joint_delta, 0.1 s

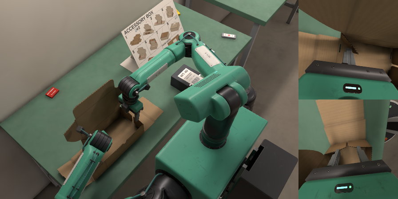R joints 82 31 -90 117 -99 90 -2, 470 -73 932, 1 0 -100, -100 3 -1, 55. L joints 52 44 -70 129 38 -87 75, 512 142 896, 48 -10 -87, -4 -99 9, 0. Torso joints 638. Base. Camera -56 426 2017, 38 -46 -80, -77 -64 0

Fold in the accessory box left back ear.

R495501496500495496499501 L506470492471477505500500 B500500500
